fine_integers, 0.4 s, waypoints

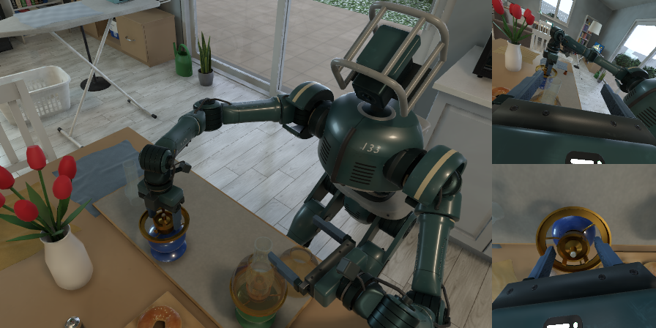R 583 -224 139, 1 0 -100, -36 93 -1, 73. L 485 139 331, -3 -100 -7, -98 2 17, 110. Base. Camera 857 387 880, -52 -56 -64, -76 65 4
58343,-22374,13946,-5749,30797,-82,7349,48460,13929,33088,13189,-11440,10240,11000,0,0,0

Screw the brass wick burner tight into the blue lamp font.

58337,-22371,13943,-5812,30764,-120,3349,48469,13933,33083,13189,-11439,10239,11000,-24,5,0
